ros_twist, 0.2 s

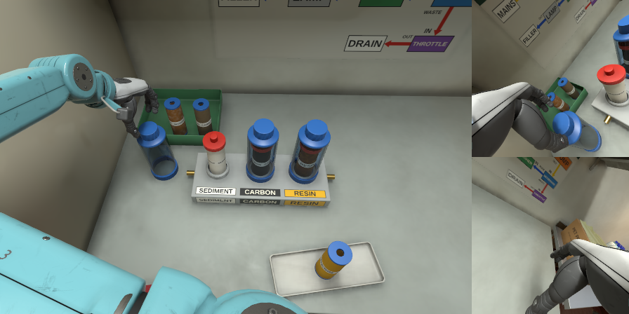R 460 -105 258, 0 0 -100, 100 0 0, 96, tips 15 -12 123, 21 106 124, 4 106 125. L 322 670 207, 0 0 -100, -97 -26 0, 61, tips 15 -8 124, 21 -85 126, 4 -84 125. Base. Camera 71 256 671, 48 32 -82, 53 -85 -2

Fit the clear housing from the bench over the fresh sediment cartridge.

right_twist: {linear: {x: 0.000, y: 0.000, z: 0.000}, angular: {x: 0.00, y: 0.00, z: 0.00}}
right_gripper: {position: 0.096}
right_thumb: {thumb_x: 0.000, thumb_y: 0.000, thumb_z: 0.000}
right_index: {index_x: 0.000, index_y: 0.000, index_z: 0.000}
right_middle: {middle_x: 0.000, middle_y: 0.000, middle_z: 0.000}
left_twist: {linear: {x: 0.002, y: -0.003, z: -0.098}, angular: {x: 0.00, y: 0.00, z: 0.00}}
left_gripper: {position: 0.052}
left_thumb: {thumb_x: 0.000, thumb_y: -0.015, thumb_z: 0.000}
left_index: {index_x: 0.000, index_y: 0.010, index_z: 0.000}
left_middle: {middle_x: 0.000, middle_y: 0.010, middle_z: 0.000}
cmd_vel: {linear: {x: 0.000, y: 0.000}, angular: {z: 0.00}}
